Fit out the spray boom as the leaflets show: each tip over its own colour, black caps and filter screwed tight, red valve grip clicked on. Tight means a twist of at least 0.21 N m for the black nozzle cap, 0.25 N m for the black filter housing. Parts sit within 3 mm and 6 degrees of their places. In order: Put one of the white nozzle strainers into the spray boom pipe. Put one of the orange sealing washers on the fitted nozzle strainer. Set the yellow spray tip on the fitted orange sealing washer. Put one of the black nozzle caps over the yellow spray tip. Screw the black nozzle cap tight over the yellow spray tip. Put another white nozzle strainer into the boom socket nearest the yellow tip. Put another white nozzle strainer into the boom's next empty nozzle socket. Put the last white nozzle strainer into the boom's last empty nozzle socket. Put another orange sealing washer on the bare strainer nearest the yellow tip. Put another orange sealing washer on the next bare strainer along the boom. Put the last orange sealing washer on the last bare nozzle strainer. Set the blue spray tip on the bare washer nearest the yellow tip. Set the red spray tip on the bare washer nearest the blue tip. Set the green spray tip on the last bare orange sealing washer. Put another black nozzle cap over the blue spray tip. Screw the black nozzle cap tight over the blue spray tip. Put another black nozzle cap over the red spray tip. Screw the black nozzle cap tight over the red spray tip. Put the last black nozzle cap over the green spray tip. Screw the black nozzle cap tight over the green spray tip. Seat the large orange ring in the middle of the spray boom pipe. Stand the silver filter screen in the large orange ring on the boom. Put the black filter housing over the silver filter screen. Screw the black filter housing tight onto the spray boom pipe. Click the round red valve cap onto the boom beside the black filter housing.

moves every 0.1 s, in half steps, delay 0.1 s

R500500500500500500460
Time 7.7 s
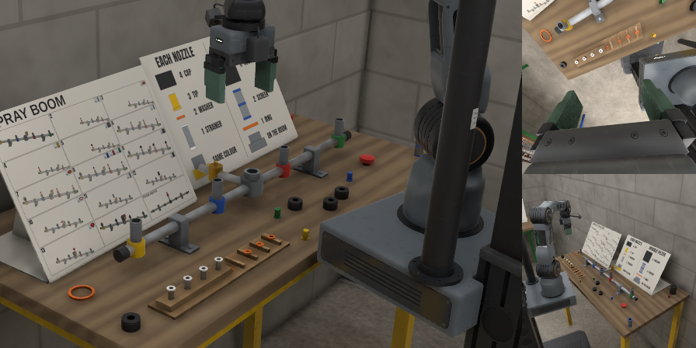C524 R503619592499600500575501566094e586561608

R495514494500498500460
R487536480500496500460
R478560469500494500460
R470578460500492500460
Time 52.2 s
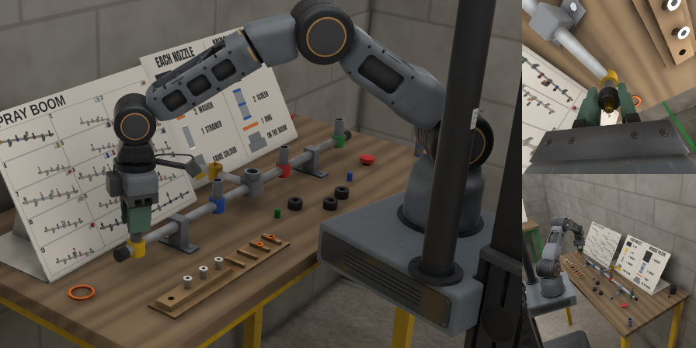C524 R460681589500600500540500408029e535593601

R500498497500500500508
hold
hold
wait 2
R500500500500490500500
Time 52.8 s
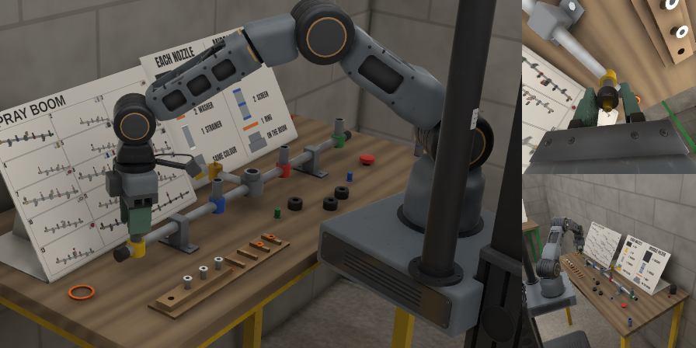C524 R460681589500600500540500408037e535593600

R500500500500450500500
R500500500500406500500
R502500501500386500500
R503500500498384499500
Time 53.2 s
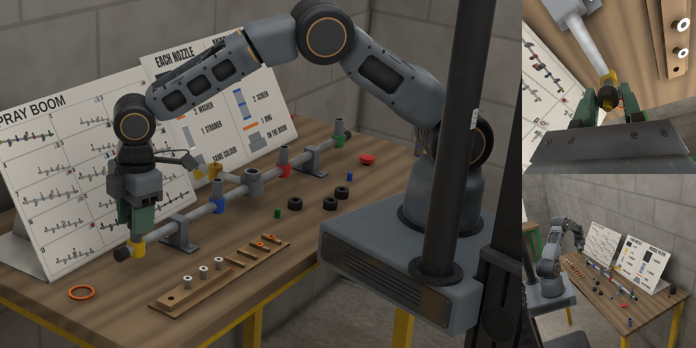C524 R460681589500600500570500429037e535593600

R501500498498382499500
R500500500500384500500
R500500500500382500500
R500500500498382499500
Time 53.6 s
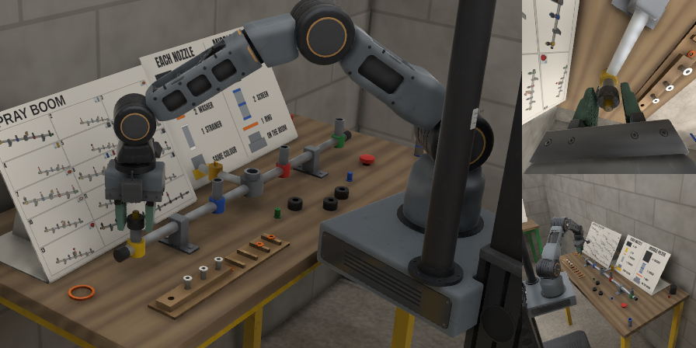C524 R460681589500600500600500509037e535593600

R500500500498382499500
R502500501500384500500
R502498501500382500500
R500498500498382499500
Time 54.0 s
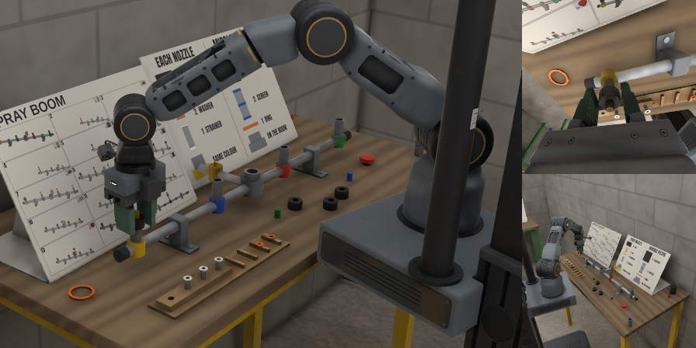C524 R461681589500600500556500583037e535593600

R499500502498382499500
R500502503500382500500
R502500501500382500500
R500498500500384500500
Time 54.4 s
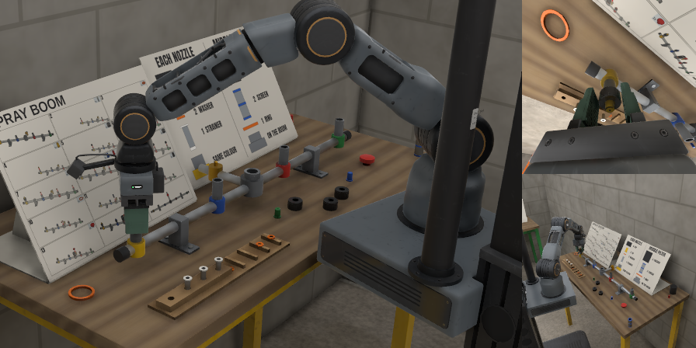C524 R461681589500600500471500596037e535593600

R500500500498380499500
R500500500498380499500
R500500500500382500500
R500500500500382500500
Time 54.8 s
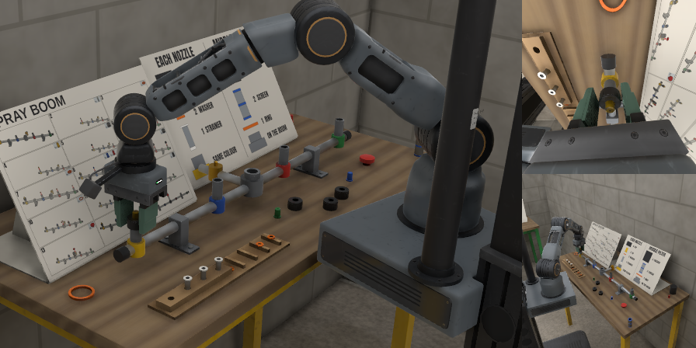C524 R461681589500600500408500538037e535593601

R500500500498380499500
R500500500498380499500
R500500500500382500500
R500500500500382500500
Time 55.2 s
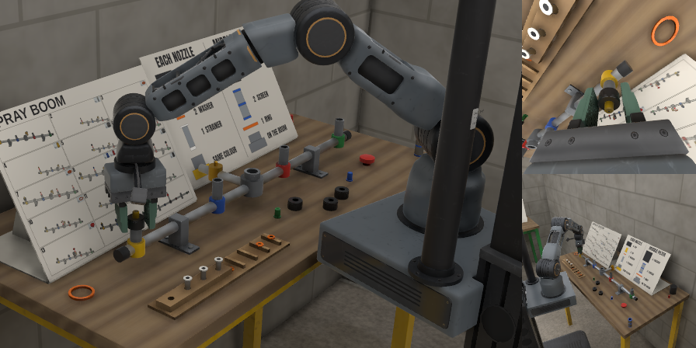C524 R460681589500600500412500453037e535593600

R500500500498382499500
R500500500498390499500
R500498500499432502500
R500498500499474502500
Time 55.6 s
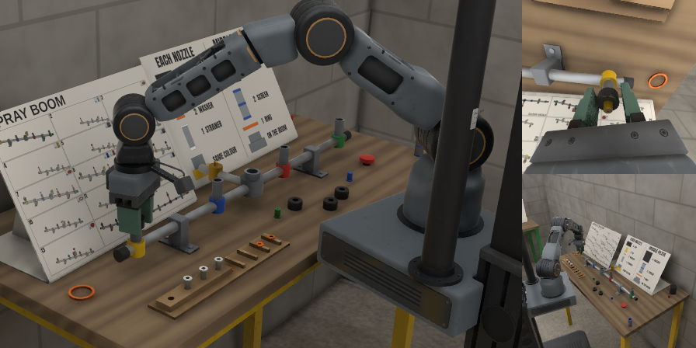C524 R460681589500600500478500402037e535593600

R500500500500496500500
hold
R500500500500502500463
R502500501500500500500
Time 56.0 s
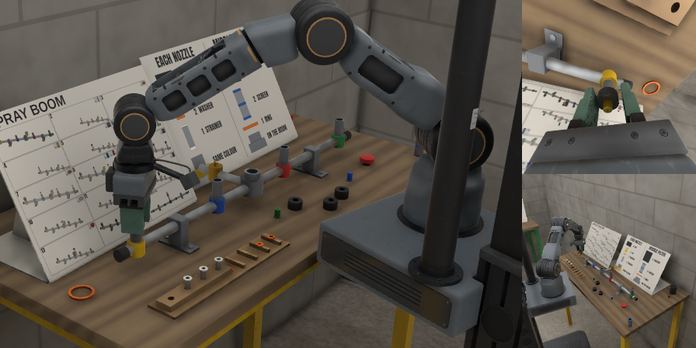C524 R460681589500600500489500401037e535593600

hold
R500500500
hold
hold
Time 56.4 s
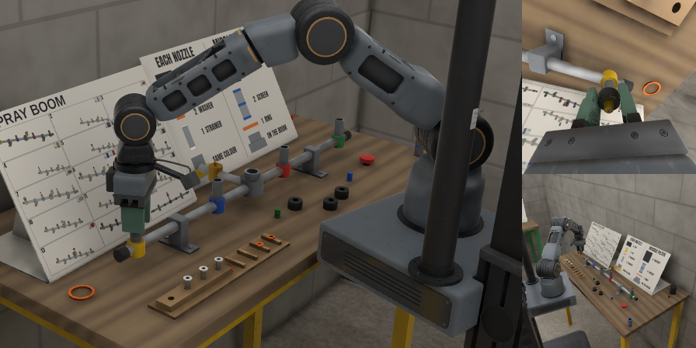C524 R461681589500600500489500401030e535593601

hold
hold
R498498499500550500500
R498498499500598500500
R498498499502616501500
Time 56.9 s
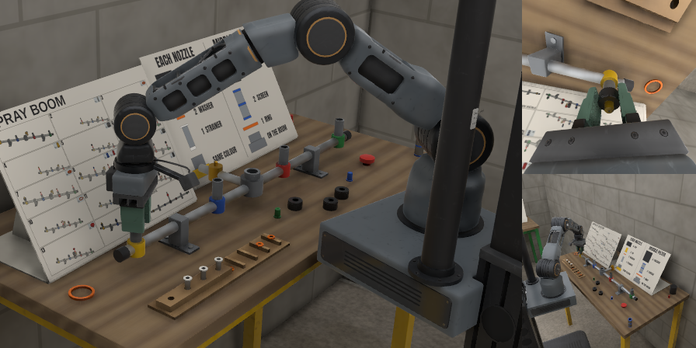C524 R461681589500600500475500403029e535593601

R498498499502620501500
R500498500502622501500
R500498500502618501500
R500498500502618501500
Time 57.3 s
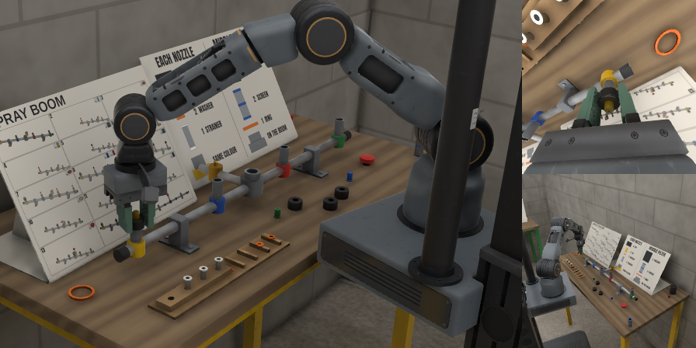C524 R460681589500600500409500458029e535593601

R500498500503620500500
R501498498503620500500
R503498500502620501500
R503498500502618501500
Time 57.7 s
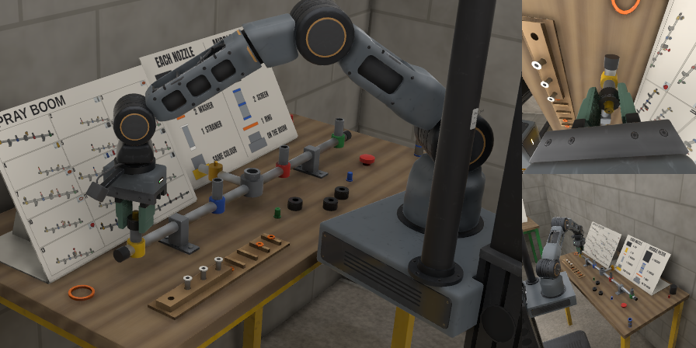C524 R460681589500600500410500543029e535593601

R503498500502620501500
R503498500502616501500
R504498498503616500500
R504498498503620500500
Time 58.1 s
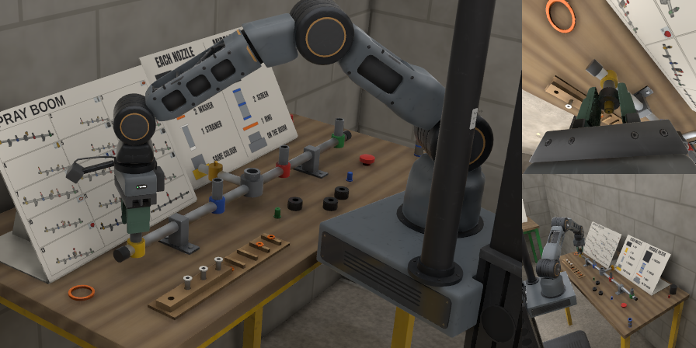C524 R460681589500600499476501597029e535593601

R504498498503618500500
R504498498503618500500
R502498497503618500500
R502498497503616500500
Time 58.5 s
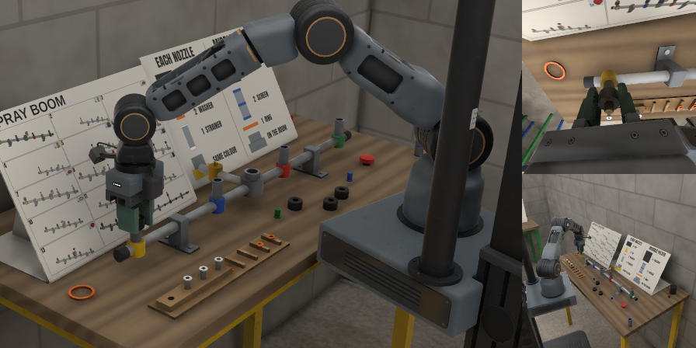C524 R460681590500600499561501579029e535593601

R502498497501618498500
R502498497501618498500
R502498497501618498500
R501498496501618498500
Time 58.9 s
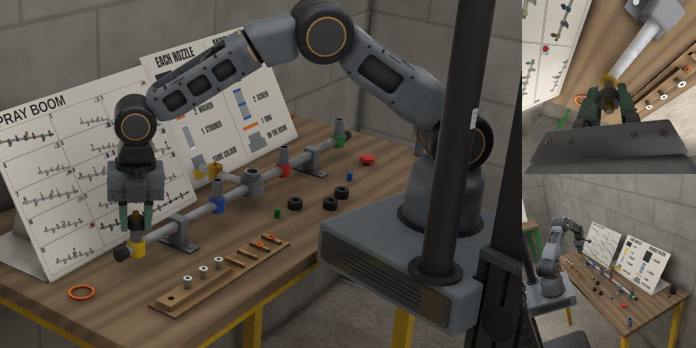C524 R460681590499600500600501504029e535593601

R501498496501618498500
R501498496501618498500
R500498497501608498500
R500498497500568500500
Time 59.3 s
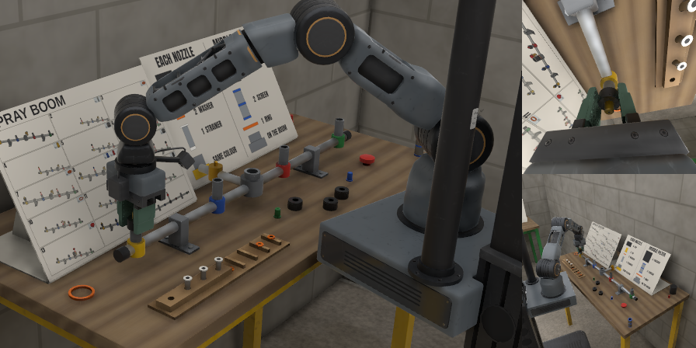C524 R460681590500600500566500425029e535593601

R500498497500526500500
hold
hold
R500498497500498500510
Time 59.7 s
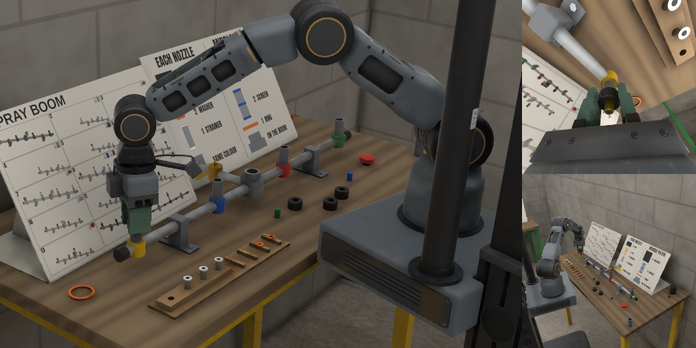C524 R461681590500600500540500408029e535593601

R500498497500498500508
hold
hold
hold
R500500500500500500500
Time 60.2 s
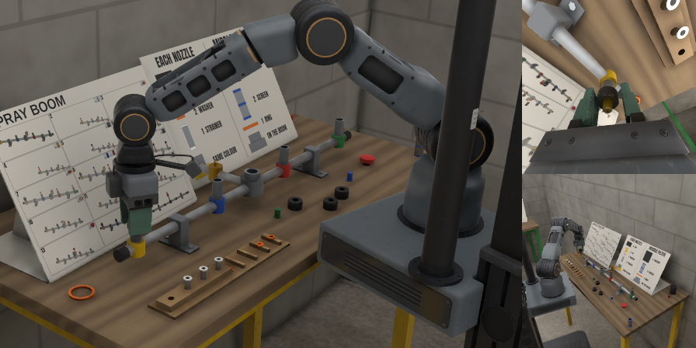C524 R460681589500600500540500408037e535593600

R500500500500492500500
R500500500500452500500
R500500500500408500500
R500500500500388500500
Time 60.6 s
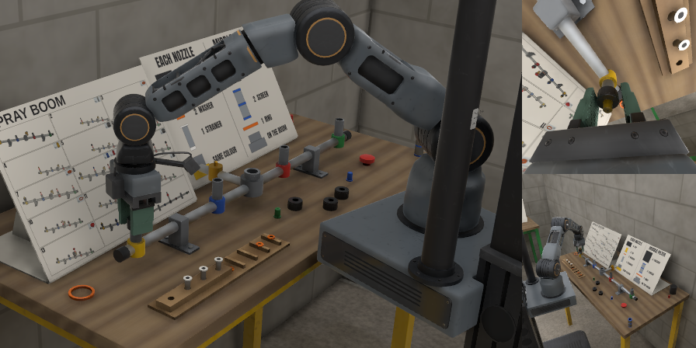C524 R460681589500600500561500421037e535593600

R502500501498384499500
R502500501498384499500
R500500500498382499500
R501500498500384500500
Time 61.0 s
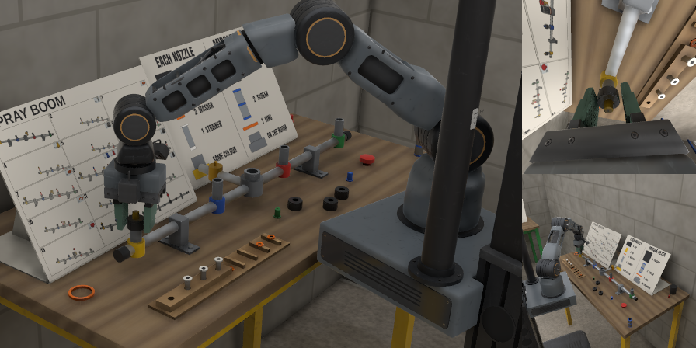C524 R460681589500600500600500496037e535593600

R500500500500384500500
R500498500498382499500
R500500500498384499500
R502500501500384500500
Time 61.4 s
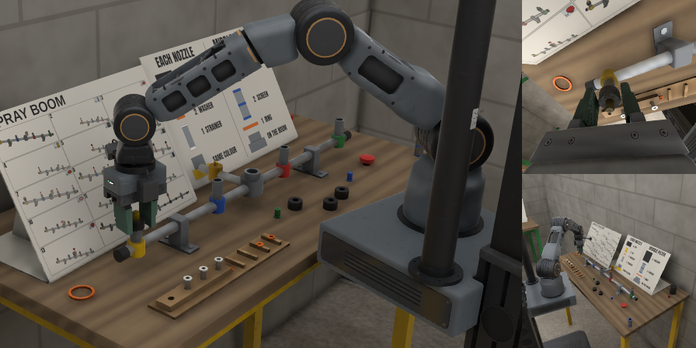C524 R460681589500600500568500574037e535593600

R502500501500382500500
R500498500498382499500
R500500500498382499500
R500500500500384500500
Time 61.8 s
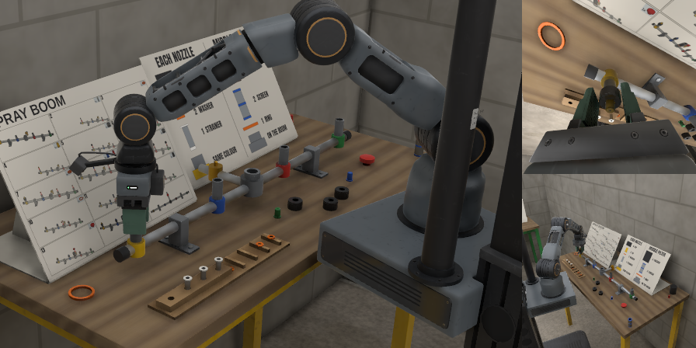C524 R460681589500600500487500599037e535593600

R500500500500384500500
R500500500498384499500
R499500502498386499500
R499500502500384500500
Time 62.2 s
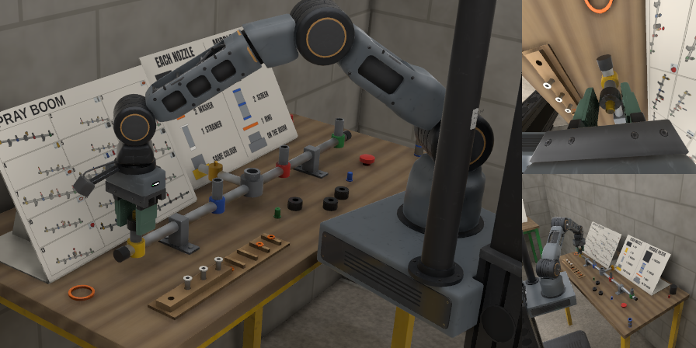C524 R460681589500600500416500554037e535593600

R500500500500382500500
R501500498498382499500
R500500500498384499500
R502500501500384500500
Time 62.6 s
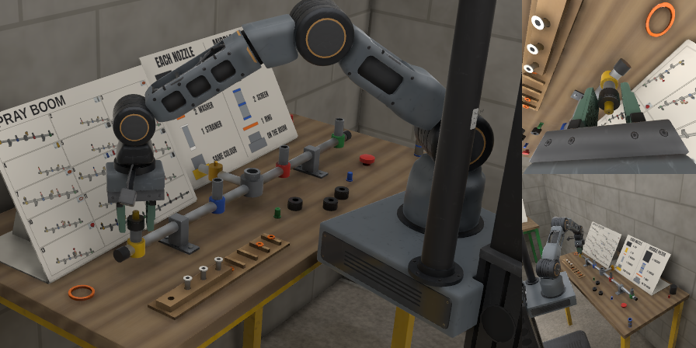C524 R460681589500600500405500469037e535593600

R502498501500392500500
R500498500500434500500
R500500500500476500500
R500500500
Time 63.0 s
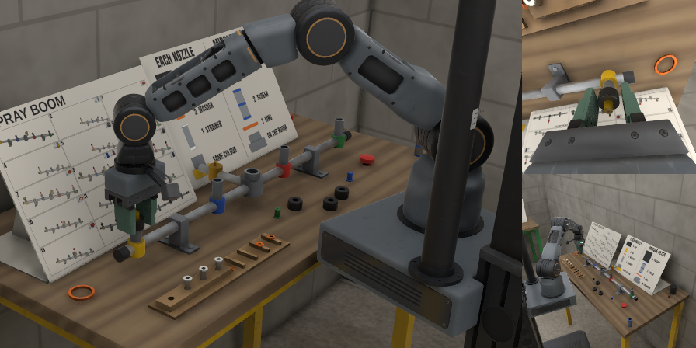C524 R460681589500600500440500420037e535593600

hold
R500500500500500500463
hold
hold
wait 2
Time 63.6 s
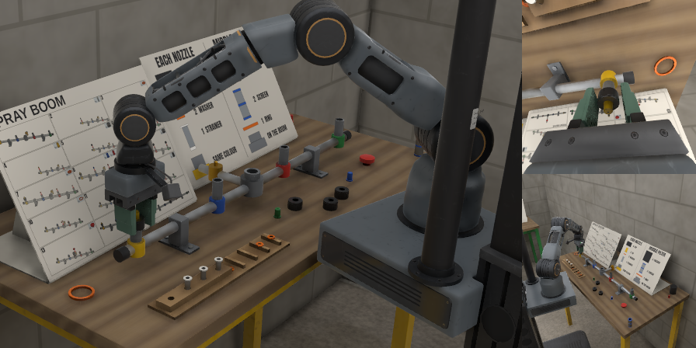C524 R460681589500600500441500419033e535593600

hold
hold
hold
R498500499499550502500
R498500499499600502500
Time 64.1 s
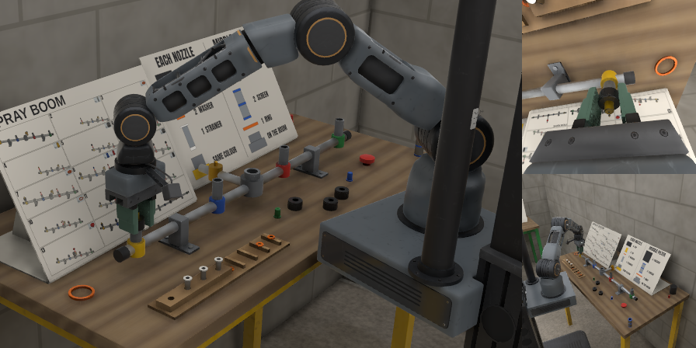C524 R461681589500600500438500422029e535593600

R500500500500618500500
R500500500502620501500
R500500500502620501500
R502500501502618501500
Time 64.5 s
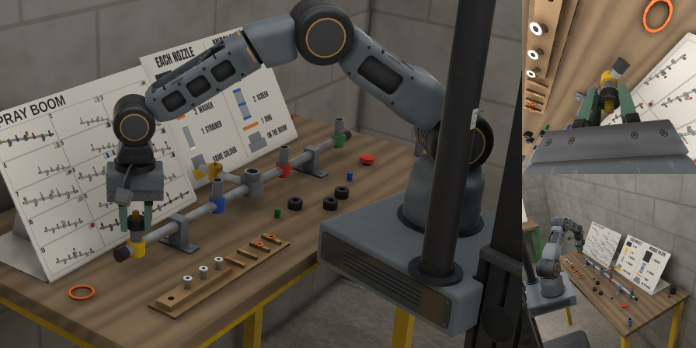C524 R460681589500600500400500498029e535593600

R502500501502620501500
R503500500502620501500
R503500500503622500500
R503500500503618500500
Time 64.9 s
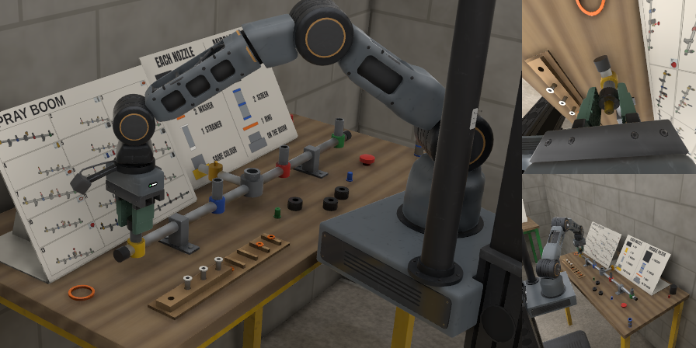C524 R460681589500600499436501577029e535593601

R504500498503620500500
R504500498503620500500
R504500498503620500500
R504500498503620500500
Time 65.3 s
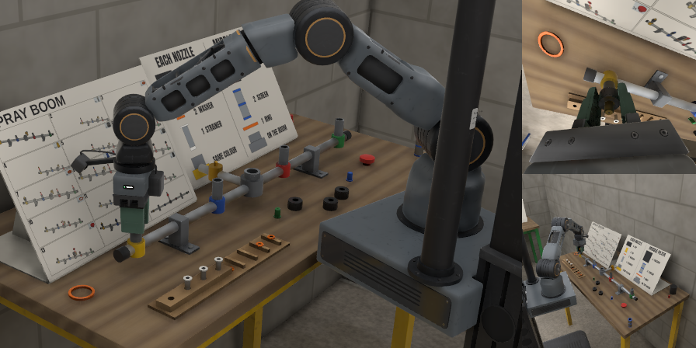C524 R460681590500600499519501598029e535593601

R505500496503620500500
R505500496503620500500
R504498495501620498500
R504498495501620498500
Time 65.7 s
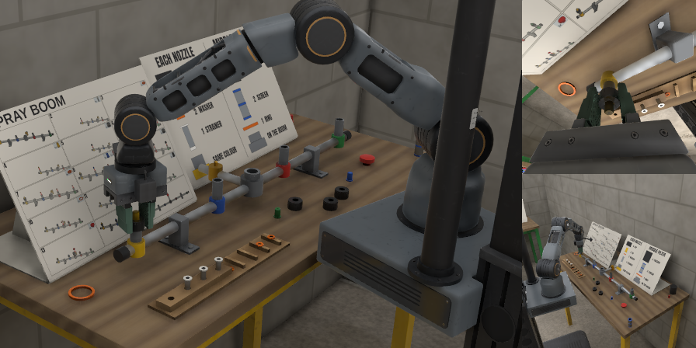C524 R460681590499600499589501546029e535593601

R504498495501618498500
R502498494501612498500
R501498496501572498500
hold
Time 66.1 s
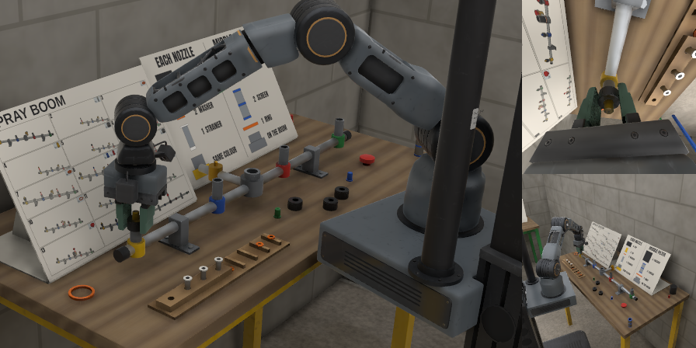C524 R460681589499600500594501467029e535593600

R503500500500506500500
hold
hold
R503500500500518500500
R503500500500530500500
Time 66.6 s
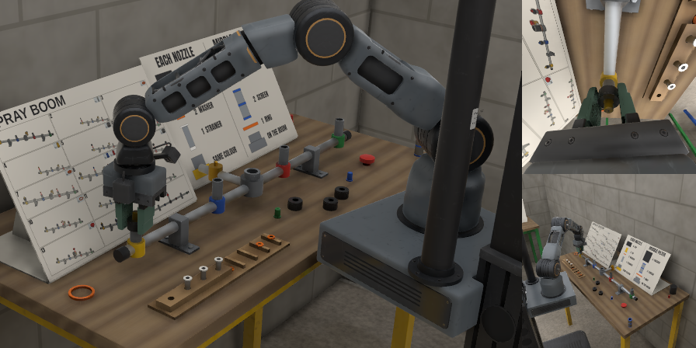C524 R460681589500600500593500463028e535593600

R503500500500524500500
hold
hold
R504500501498506499510
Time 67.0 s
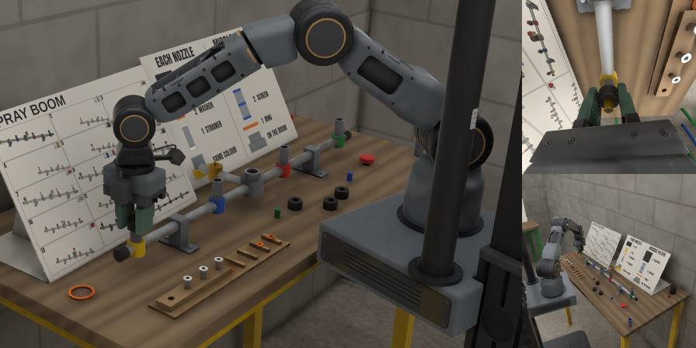C524 R460681589500600500587501451028e535593600

R504500501498504499509
hold
hold
hold
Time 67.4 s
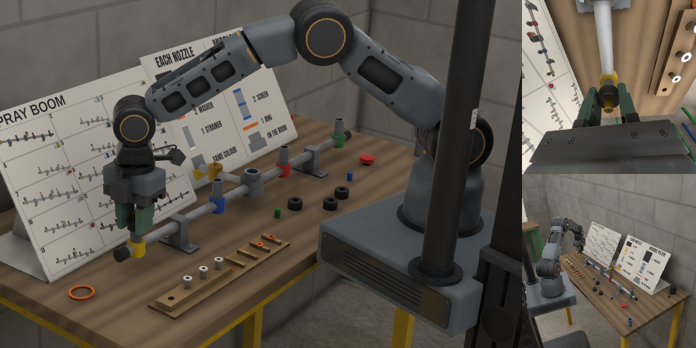C524 R460681589499600500587500451028e535593600

R500498500500502500500
hold
hold
hold
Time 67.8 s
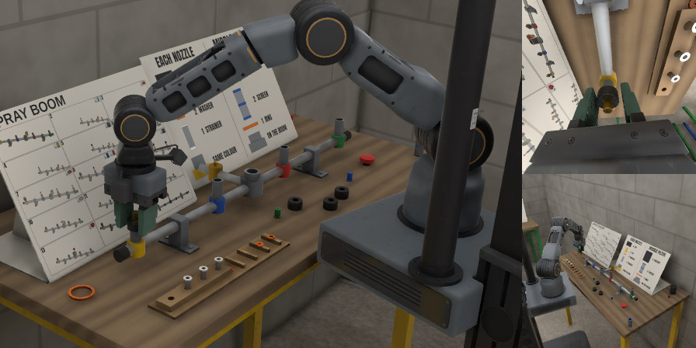C524 R460681589500600500586500449037e535593600

R500472500
R503446500500498500500
R513442490500480500500
R523458480500460500500
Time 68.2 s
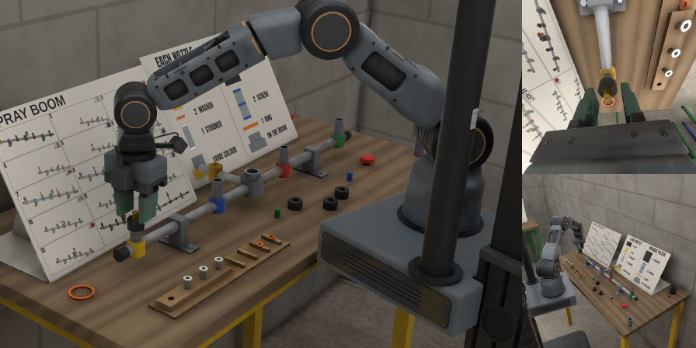C524 R461674589500600500587500452037e537591601

R532474471500446500500
R538486469500436500500
R541496466500432500500
R541504466500432497500
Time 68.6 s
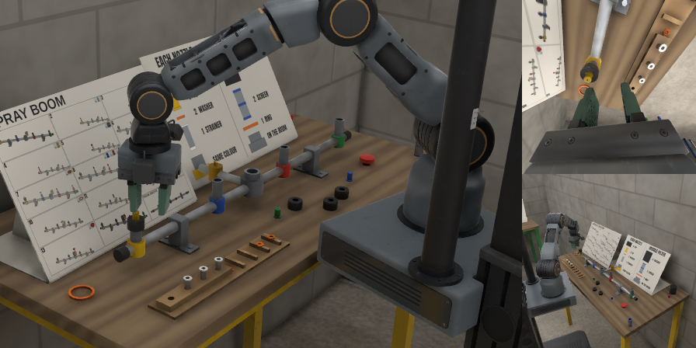C524 R468669582499600500600501492037e543584599

R538516466500430497500
R537528468500430500500
R537540468500432500500
R538546469498432499500
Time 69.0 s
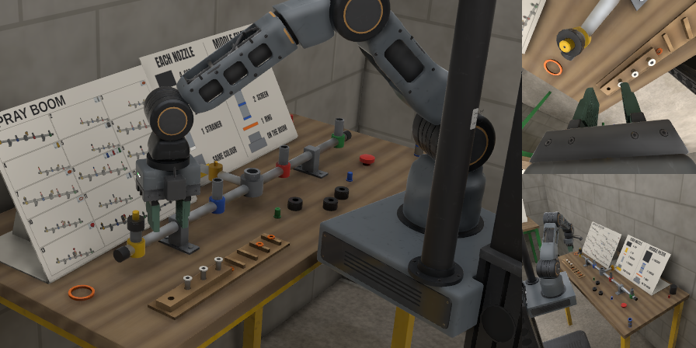C524 R477674575500600500590500543037e547581595

R533546472498432499500
R528544476500438500500
R520548483500462500500
R514552488500486500500
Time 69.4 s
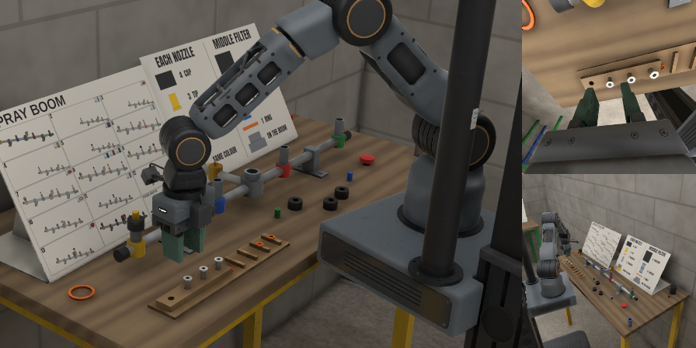C524 R483684569500600500561500579037e547582592

R506532495
R504512498
hold
hold
